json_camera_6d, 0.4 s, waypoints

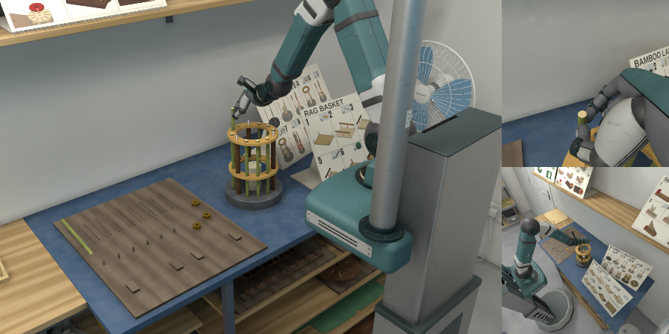R -57 -159 1608, -62 66 42, 6 -50 86, 0, tips 17 36 106, 19 56 108, 7 45 63. Base. Camera 1764, -2 -88 -48
{"arm": {"position": [-0.057, -0.159, 1.608], "rotation": [-0.779, -0.564, -0.275, 0.057, -0.500, 0.864], "gripper": 0.000, "thumb": [0.017, 0.036, 0.106], "index": [0.019, 0.056, 0.108], "middle": [0.007, 0.045, 0.063]}, "base": [0.000, 0.000, 0.000]}

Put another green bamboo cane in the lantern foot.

{"arm": {"position": [-0.057, -0.150, 1.613], "rotation": [-0.779, -0.564, -0.274, 0.059, -0.500, 0.864], "gripper": 0.000, "thumb": [0.018, 0.044, 0.101], "index": [0.019, 0.049, 0.104], "middle": [0.007, 0.045, 0.063]}, "base": [0.000, 0.000, 0.000]}
